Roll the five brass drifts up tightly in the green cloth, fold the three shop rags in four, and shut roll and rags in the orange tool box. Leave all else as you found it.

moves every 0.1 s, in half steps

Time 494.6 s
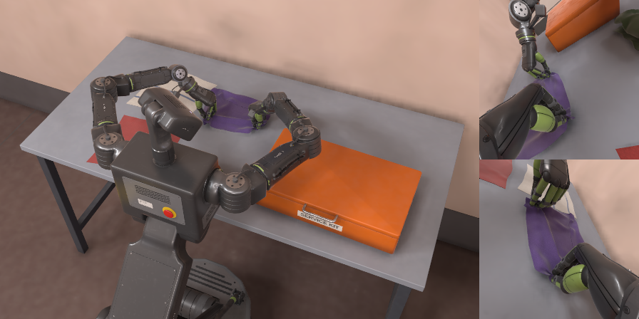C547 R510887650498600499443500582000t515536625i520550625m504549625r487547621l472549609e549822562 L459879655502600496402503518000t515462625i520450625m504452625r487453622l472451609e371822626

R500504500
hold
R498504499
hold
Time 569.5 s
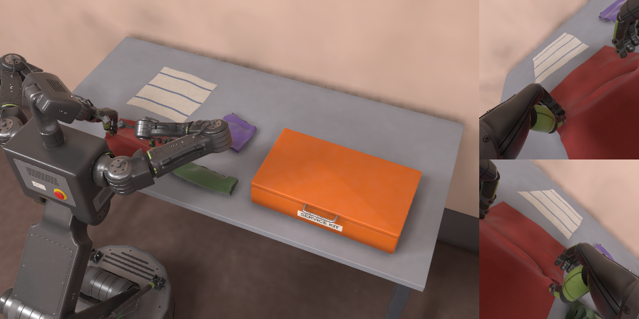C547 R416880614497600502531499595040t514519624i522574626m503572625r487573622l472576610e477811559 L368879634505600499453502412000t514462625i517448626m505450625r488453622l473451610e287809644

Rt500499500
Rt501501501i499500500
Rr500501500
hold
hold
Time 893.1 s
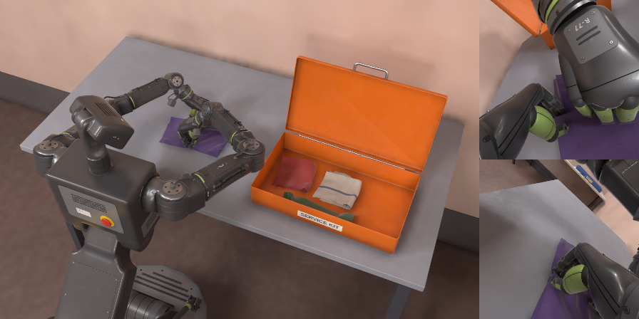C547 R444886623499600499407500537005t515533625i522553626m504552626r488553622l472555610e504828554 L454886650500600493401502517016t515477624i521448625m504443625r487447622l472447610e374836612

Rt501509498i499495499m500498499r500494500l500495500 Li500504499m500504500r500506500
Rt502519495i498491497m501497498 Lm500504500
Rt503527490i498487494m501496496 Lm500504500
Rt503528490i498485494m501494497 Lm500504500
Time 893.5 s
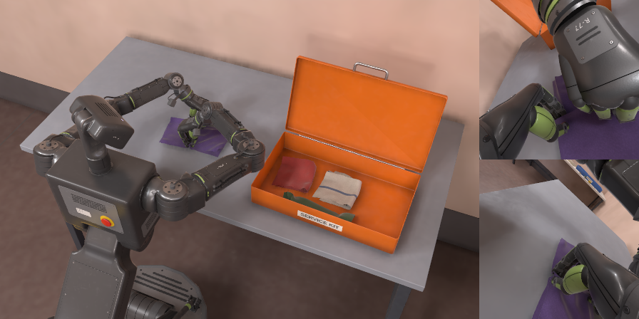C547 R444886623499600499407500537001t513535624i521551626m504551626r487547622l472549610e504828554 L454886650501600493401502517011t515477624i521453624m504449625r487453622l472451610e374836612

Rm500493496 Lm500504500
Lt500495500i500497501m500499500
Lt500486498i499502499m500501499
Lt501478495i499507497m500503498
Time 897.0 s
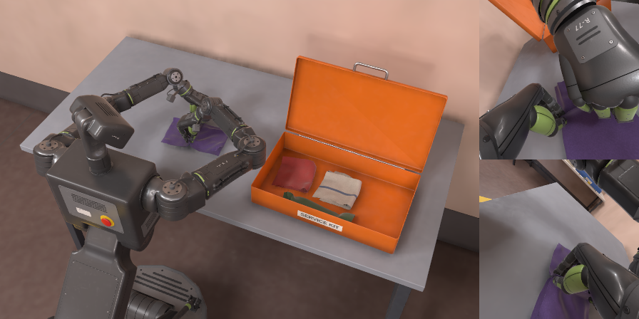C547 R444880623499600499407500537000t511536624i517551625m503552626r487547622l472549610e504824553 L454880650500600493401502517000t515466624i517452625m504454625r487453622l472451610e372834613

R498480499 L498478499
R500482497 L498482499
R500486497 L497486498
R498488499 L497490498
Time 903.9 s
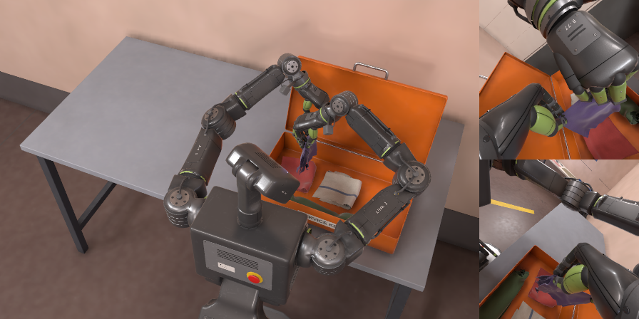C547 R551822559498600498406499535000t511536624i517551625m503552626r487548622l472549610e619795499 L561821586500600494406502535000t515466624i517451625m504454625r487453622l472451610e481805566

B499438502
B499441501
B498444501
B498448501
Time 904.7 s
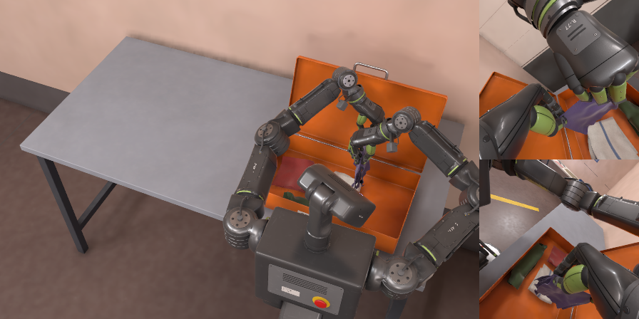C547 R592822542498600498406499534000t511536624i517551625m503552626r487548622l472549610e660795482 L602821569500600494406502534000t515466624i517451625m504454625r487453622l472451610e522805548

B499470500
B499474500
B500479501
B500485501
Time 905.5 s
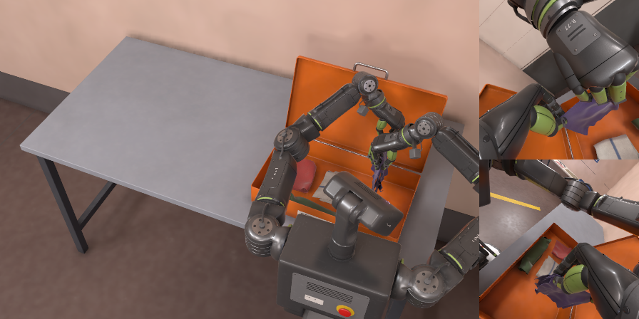C547 R605822537498600497406499534000t511536624i517551625m503552626r487548622l472549610e673795477 L614821564500600494406502534000t515466624i517451625m504454625r487453622l472451610e535805543

hold
hold
R500498497 L500498497
hold
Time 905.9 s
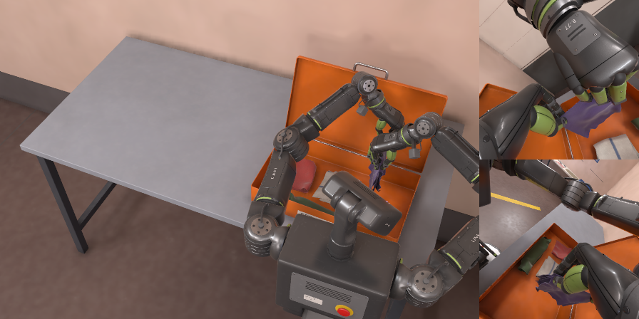C547 R605822537498600497406499534000t511536624i517551625m503552626r487548622l472549610e673795477 L614821564500600493406502534000t515466624i517451625m504454625r487453622l472451610e535805543

hold
hold
hold
hold
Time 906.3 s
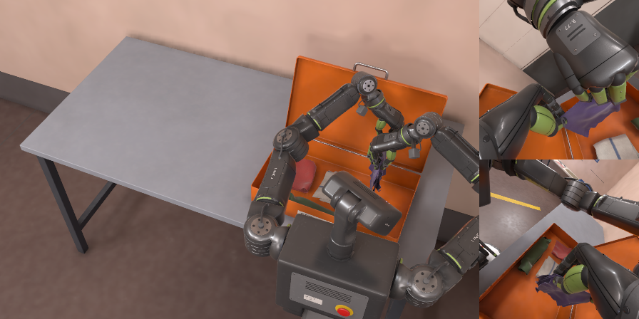C547 R604822537498600497406499534000t511536624i517551625m503552626r487548622l472549610e673795477 L614821564500600494406502534000t515466624i517451625m504454625r487453622l472451610e535805543

hold
hold
hold
hold
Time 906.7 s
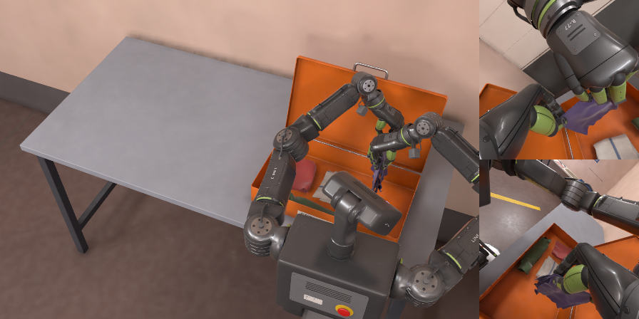C547 R604822537498600497406499534000t511536624i517551625m503552626r487548622l472549610e673795477 L614821564500600493406502534000t515466624i517451625m504454625r487453622l472451610e535805543

R505498496 L505498496
R515498493 L515498493
R522500489500502497500 L525500488500502497500
R528502488500504497500 L532502486500504497500
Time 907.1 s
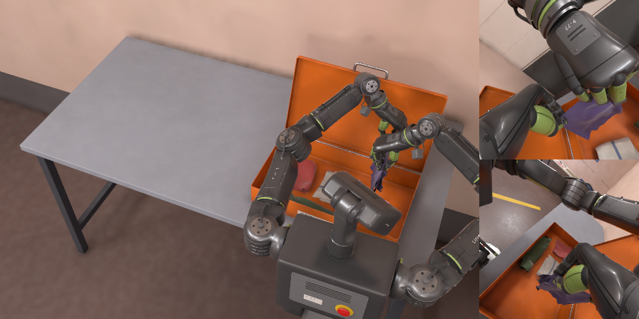C547 R607822536499600497406500535000t511536624i517551625m503552626r487548622l472549610e675796476 L617822563501600493406503535000t515466624i517451625m504454625r487453622l472451610e537805542

R530502489500504497500 L534504487500504497500
R528504488500504497500 L531504487500504497500
R525506488500504497500 L528506488500504497500
R525506488498504496500 L525506488e522494486
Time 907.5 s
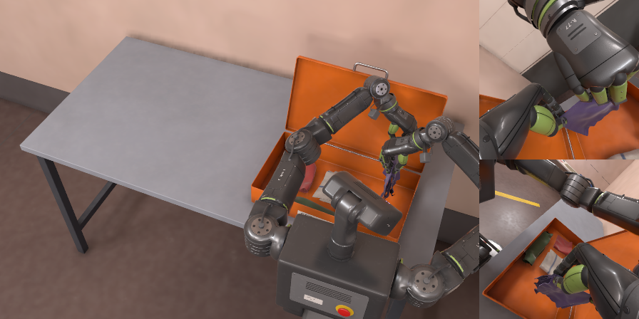C547 R614824534501600497407502538000t511536624i517551625m503552626r487548622l472549610e678797471 L625823560502600492407505538000t515466624i517451625m504454625r487453622l472451610e544804539

R524508487 L524508487500502497500e515492489
R524512487500502497500 L524512487499502494500e512492494
R522518489498500496500 L524518487e510500492
R522522489498500496500t507526490 L521522488498500496500e511506495
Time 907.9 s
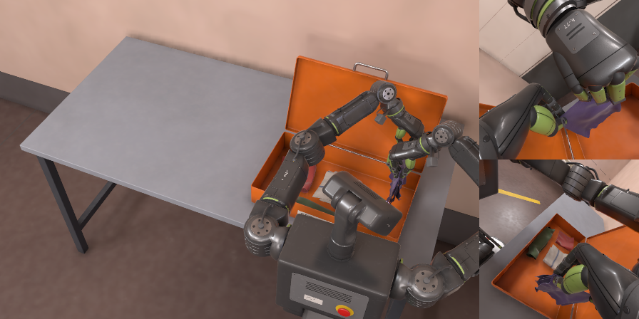C547 R619826531502600496408504539000t511536624i517551625m503552626r487548622l472549610e681799468 L630826558504600492408507539000t515466624i517451625m504454625r487453622l472451610e547803538

R520526489498500496500 L518526488498500496500e508510499
R517528490499500494500 L516528492499500494500e502508501
R511530491 L512528494499500494500e500508503
R506530495498500496500 L506530495e493510503
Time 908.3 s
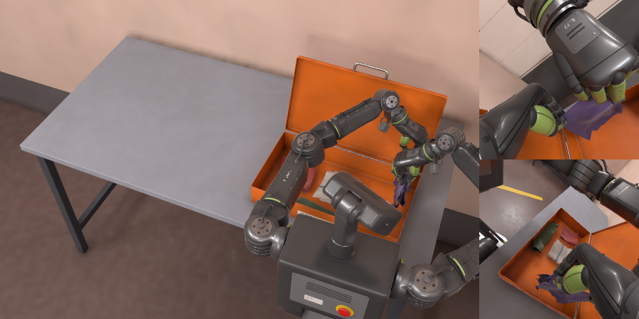C547 R624833529506600495408507539000t511536624i517551625m503552626r487548622l472549610e683801465 L635833556507599490408510539000t515466624i517451625m504454625r487453622l472451610e547805538

R503530495498500496500 L503530495499500494500e493516507
R502530497499500494500 L500532497
R501532498 L500532497498500496500
R500532497498500496500 L500530497498500496500
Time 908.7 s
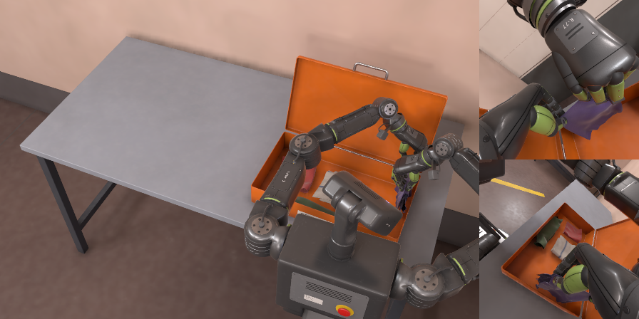C547 R626840529509599494408511538000t511536624i517551625m503552626r487548622l472549610e684804465 L636840556510599490409513539000t515466624i517451625m504454625r487453622l472451610e545809540

R500530497 L500530497498500496500
R497524498500500497500e500502500 L497526498
R497518498 L497518498500500497500
R497512498500500497500 L497512498
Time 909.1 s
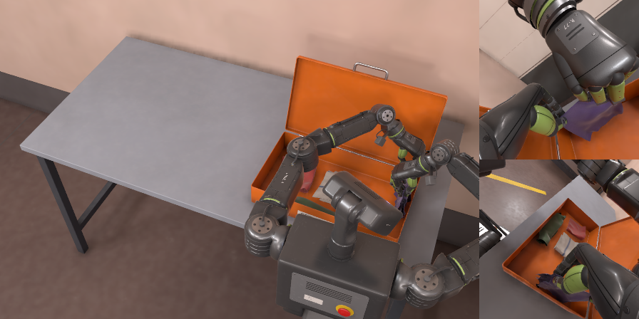C547 R626846529511599493408513538000t511536624i517551625m503552626r487548622l472549610e684805464 L637846555511599489409515538000t515466624i517451625m504454625r487453622l472451610e544813541

R498506499 L497506498
hold
hold
R497498498
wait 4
L496496499
hold
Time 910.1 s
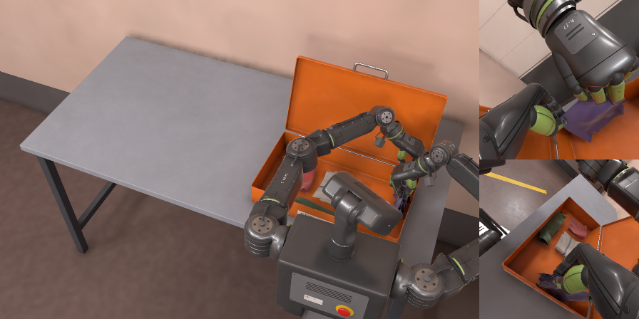C547 R626848529511599492409514538000t511536624i517551625m503552626r487548622l472549610e684805465 L636847555512599488409516538000t515466624i517451625m504454625r487453622l472451610e543814541

L496498499
hold
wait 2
R496504499 L494504501500500497500
R492512501500500497500 L492512501
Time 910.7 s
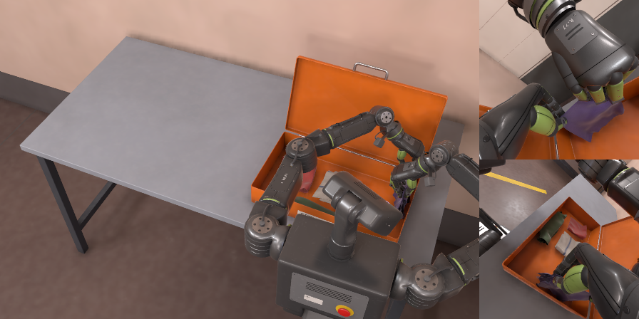C547 R626848529511599492409514538000t511536624i517551625m503552626r487548622l472549610e684805465 L636847556513599488409516538000t515466624i517451625m504454625r487453622l472451610e543815541

R486522502499500494500 L486520502499500494500
R482526505497500493500 L482526505497500493500
R478526507499500494500 L477526508497500493500
R475522507499500494500 L477524508e474516506
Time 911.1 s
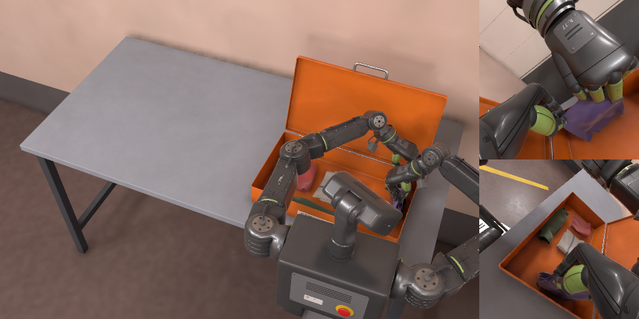C547 R624853530515598491409517538000t511536624i517551625m503552626r487548622l472549610e682807468 L634852557516598487410520538000t515466624i517451625m504454625r487453622l472451610e538820543

R475522507 L474522509498500496500
R474522509500500497500 L474522509498500496500
R474524509 L474524509
R475524507 L475524507
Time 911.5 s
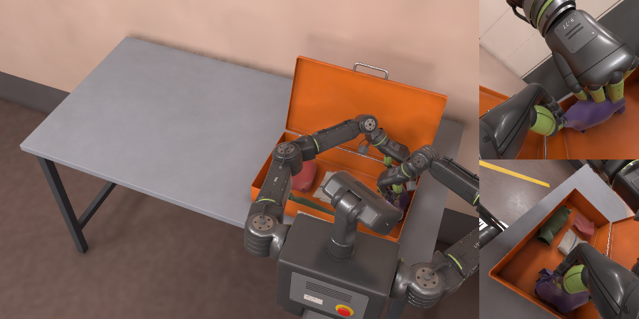C547 R618859532518598490410520538000t511536624i517551625m503552626r487548622l472549610e679808473 L628858559519597486410523538000t515466624i517451625m504454625r487453622l472451610e532823544

R477524506 L477524506
R477524506 L478524507
R478524507 L477524508
R477524508 L477524508
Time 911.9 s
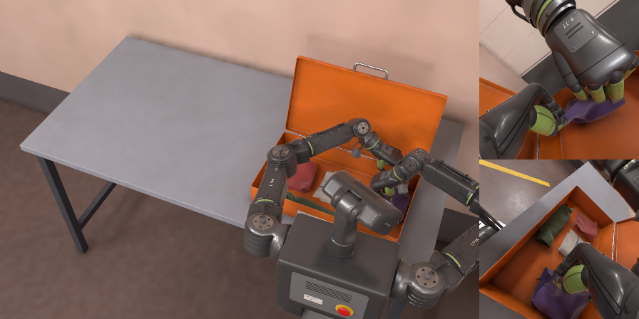C547 R613865534518598490410520538000t511536624i517551625m503552626r487548622l472549610e677810477 L624864561519597486410523538000t515466624i517451625m504454625r487453622l472451610e528827545

R477524508 L477524508502500501500
R478524507502500501500e491510513 L478524507
R477524506e487506515 L478522507
R477524506500500503500 L475524507500500503500e489510502
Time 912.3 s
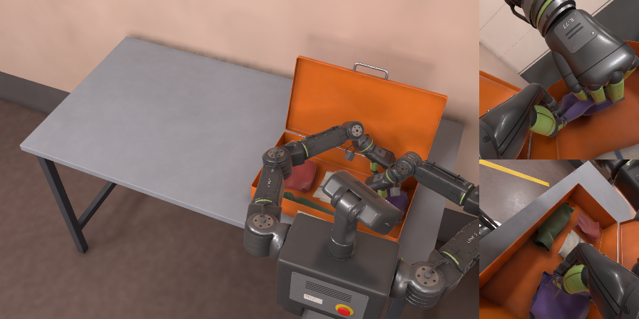C547 R609870536517598491409519538000t511536624i517551625m503552626r487548622l472549610e674812480 L620869563518597487410522538000t515466624i517451625m504454625r487453622l472451610e525830545

R477522506 L475524507e492504501
R477520508502500504500 L477518508502500501500
R477526508 L475526507500500503500
R475522507502500504500 L477522508502500504500
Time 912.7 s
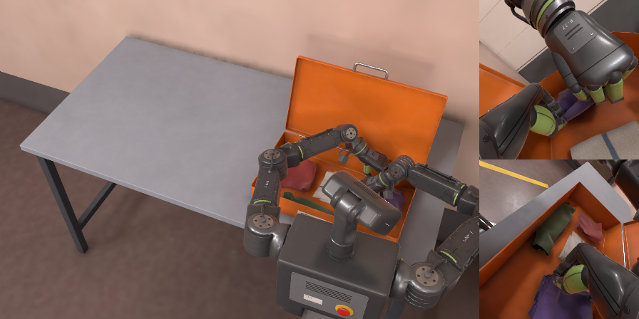C547 R604876538515598491409517538000t511536624i517551625m503552626r487548622l472549610e672815484 L614875565516598487410520538000t515466624i517451625m504454625r487453622l472451610e521832545

R475520507502502504500 L476520510502500504500
R475520507502502504500 L475520507502500504500
R478516507502500504500 L478516507502500504500
R479514505502500504500 L481512506502500504500
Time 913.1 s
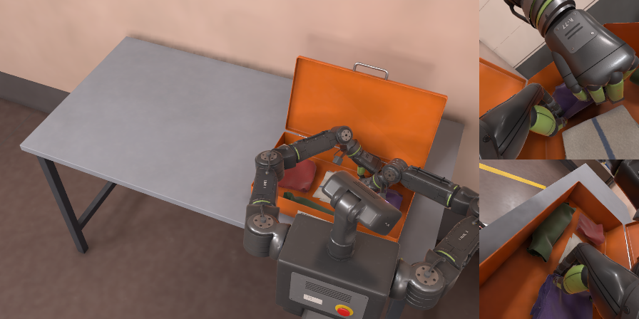C547 R599881540512599492409514538000t511536624i517551625m503552626r487548622l472549610e669818486 L609880567513598488409517538000t515466624i517451625m504454625r487453622l472451610e519833545

R485508504502500504500 L485510504502500504500
R490506500 L489506502
R496502499502500501500 L494502501500500503500
R498500499
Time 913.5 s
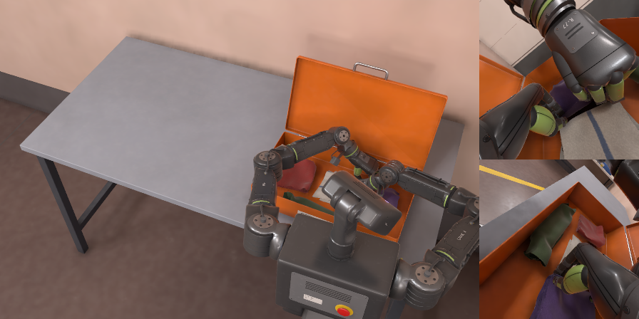C547 R596882541510599493409512539000t511536624i517551625m503552626r487548622l472549610e668820487 L607882568511599489409515538000t515466624i517451625m504454625r487453622l472451610e518833545

hold
hold
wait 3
L501496498
hold
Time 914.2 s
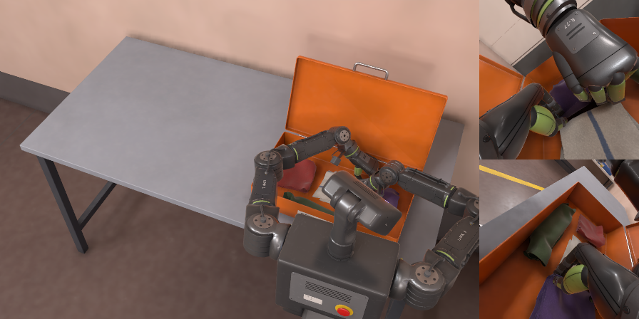C547 R596883541510599493409512539000t511536624i517551625m503552626r487548622l472549610e668820487 L607882568511599489409514538000t515466624i517451625m504454625r487453622l472451610e518833545

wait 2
R500496497t506523492i503487495m501494497r500501500l500502500 Lt502480493i502512495m501503497r500498500l500499500
Rt505510497i503498499m501503499r500508500l499508501 L501496498t501491497i503501499m500494499r500492500l500494500
R500494497t504496499i502507499m501512500r500515500l499520501 L501494498t500502500i502488501m500481502r499480502l499485501
Rt503491500i500517501m500515500r500516499l500521500 Lt499507500i502483500m500486500r500486500l500482500
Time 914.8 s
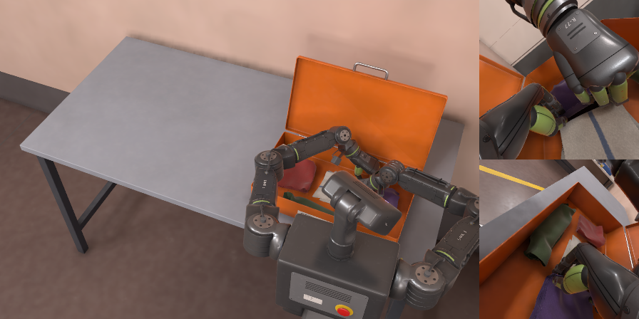C547 R597882541510599493409512539003t512536624i521552626m504556625r487555622l471557611e668820487 L607881568511599489409514538002t516465624i520448625m504447625r487445622l472445610e519833545

R500494497t503489500i500518499m500513500r501512499l501512499 L500494497t499510501i501483500m500485500r501492499l500490500
Ri501513499m500506500r500507500 Lt499507501i501491500m500494499r501495499l501494499
R500494500t500497500i500504499r500503500l501500499 L501494496t500502500i500498500l501497499
Li500501500
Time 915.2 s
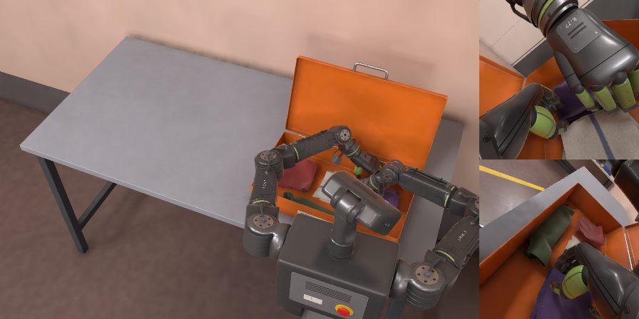C547 R597882541510599493409512539027t515526624i521568625m504568625r488567622l472569610e668819487 L607881568511599489409514538025t515473625i521433625m504434625r488435622l472433609e519833546

R501494498t500501500i500499501 L501494498l500499500
Rt500501500
R500494497 L502494497
hold
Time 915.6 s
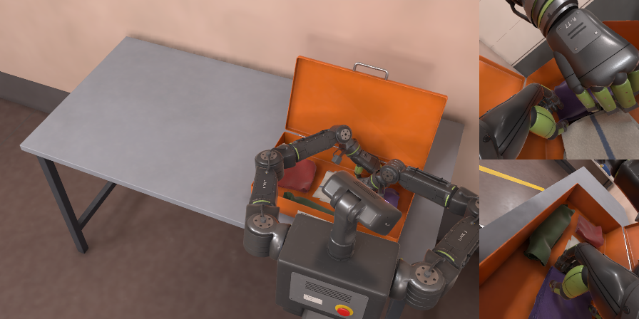C547 R597881541510599493409512539026t515526624i521568626m504568625r487568621l472570609e669819487 L608880568511599489409514538024t515473624i521434625m504434625r488433622l472431609e519832546

L500496497
hold
hold
R501482498 L500482497
R501466498 L498466499
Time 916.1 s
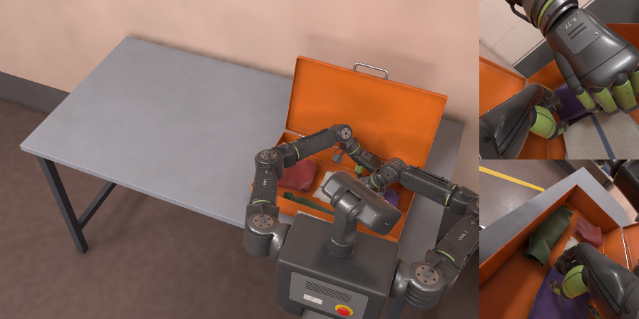C547 R597878541510599493409512539026t515526624i521568626m504568625r487568621l472570609e669819487 L608878568511599489409514538024t515473624i521434625m504434625r488433622l472431609e519832546

R501450498 L497450498e497472505
R502442497500502500500 L494440498500498500500e495468507
R506440495500510503500 L488440499502490501500e483466507
R512444494504520505500 L481446499502482504500e465466505
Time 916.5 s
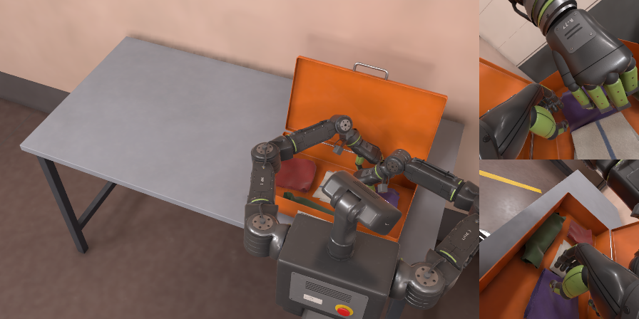C547 R598868541509599493410511541026t515526624i521568626m504568625r487568621l472570609e670813485 L607867568511599490407514535024t515473624i521434625m504434625r488433622l472431609e516825547

R522450493504526508500 L466450500501476506500e449464503
R527452492504528508500 L453452501501474506500
R532454493503528507500 L443456501501474506500
R535458493503528507500 L437460502501474506500
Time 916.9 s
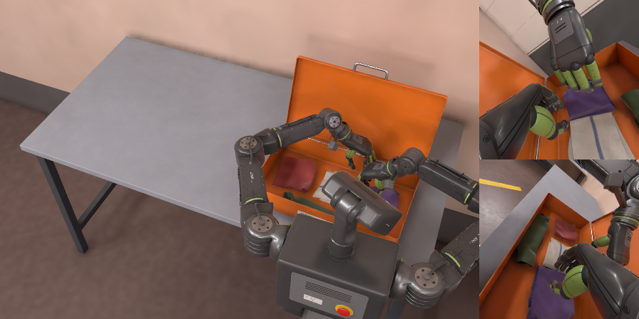C547 R604857539502600495421504561026t515526624i521568626m504568625r487568621l472570609e676808477 L596857568508599493402509515024t515473624i521434625m504434625r488433622l472431609e503818547

R535464493504528508500 L437464502501476506500
R535468493505528506500 L438470501501476506500
R533472491505530503500e519478462 L443474501501474506500
R532474493503532502500 L444476502502474501500
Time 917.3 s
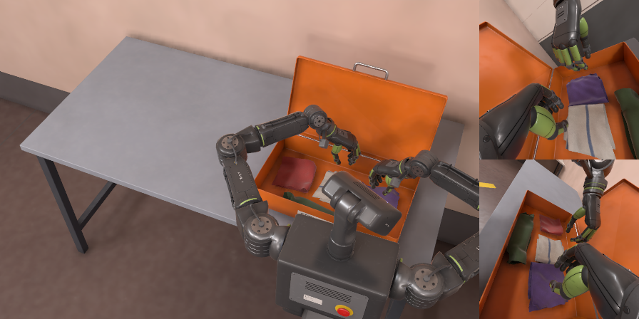C547 R611850538497600499437499577026t515526624i521568626m504568625r487568621l472570609e682805468 L583851569506600495400505496024t515473624i521434625m504434625r488433622l472431609e489813544

R530474492504532501500 L444478502501474498500e442482479
R530476492504532501500 L444480502498474499500
R531476490506532502500 L444480502500476500500
R533478491506532502500 L444482502500476500500
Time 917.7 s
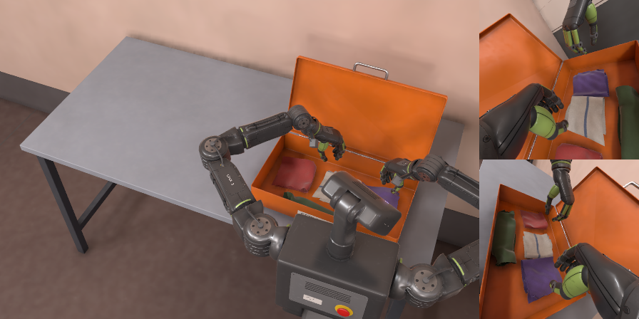C547 R618845537495600504457494590026t515526624i521568626m504568625r487568621l472570609e685802461 L571847570507600497403507477024t515473624i521434625m504434625r488433622l472431609e476810539

R532478493504532501500 L443482504500474500500
R532480493504532501500 L442484503500474500500
R532482493506532502500 L442484503501474498500
R533484491506532502500 L442486503501474498500
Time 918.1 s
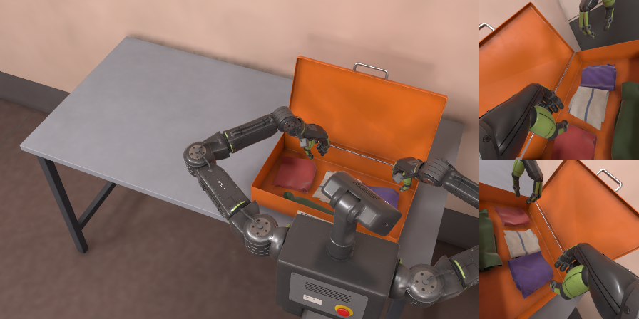C547 R625842536496600509481491598026t515526624i521568626m504568625r487568621l472570609e687800455 L558844571509600499410508458024t515473624i521434625m504434625r488433622l472431609e465809532

R534486490504532501500 L442488503500474500500
R533488491504532501500 L442490503500476500500
R529492494504528501500 L449492503501478498500
R523494494504524501500e501492488 L456494503500482500500e470498474
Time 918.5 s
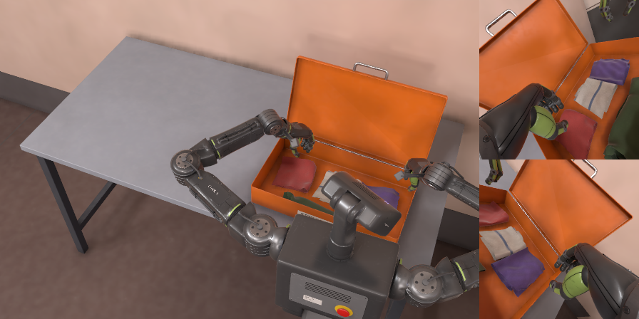C547 R631840535497599513501487599026t515526624i521568626m504568625r487568621l472570609e688800451 L547842572510599501418509444024t515473624i521434625m504434625r488433622l472431609e456810525

R519496494502518501500 L467496501500486500500e481494479
R513496495502512501500 L477498498500490500500e486500485
R508498496 L488498499
R502500497500502500500 L496498499
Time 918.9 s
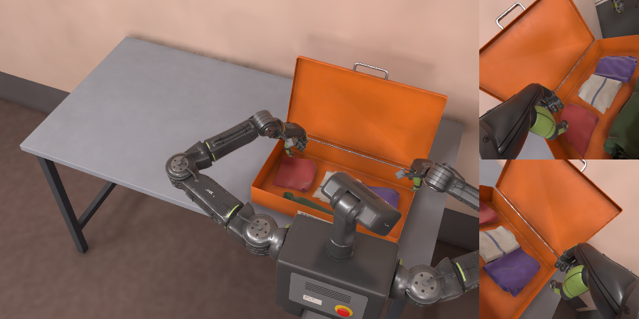C547 R635839534498599514511486598026t515526624i521568626m504568625r487568621l472570609e689799450 L542842573510599501422509438024t515473624i521434625m504434625r488433622l472431609e453810521

hold
R500498497
hold
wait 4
B500501500
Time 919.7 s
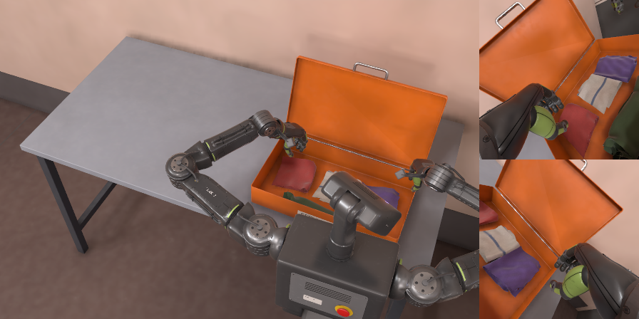C547 R635839534498599514511486598026t515526624i521568626m504568625r487568621l472570609e689799450 L542842573510599501422509438024t515473624i521434625m504434625r488433622l472431609e453810521

B500506500
B500513500
B500519500
B500525500
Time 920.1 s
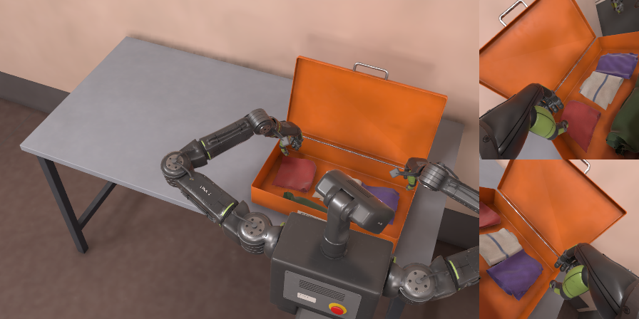C547 R629840536497599514511486598026t515526624i521568626m504568625r487568621l472570609e684799451 L537842575510600501422509438024t515473624i521434625m504434625r488433622l472431609e448810523

B499532500
B499538499
B499543499
B500547500
